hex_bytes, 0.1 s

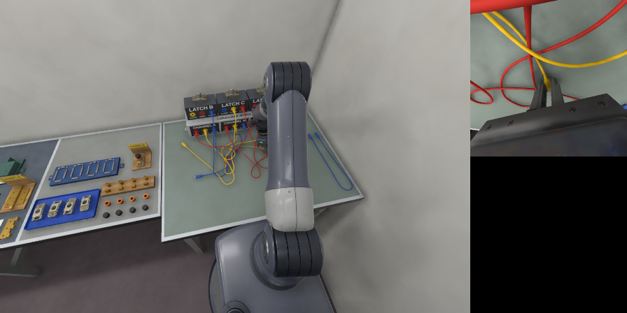R 163 739 563, 24 97 -11, 42 0 91, 11. Base. Camera 753, 0 82 58, 100 0 0

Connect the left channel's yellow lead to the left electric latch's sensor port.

800800800800800800FF0800800800
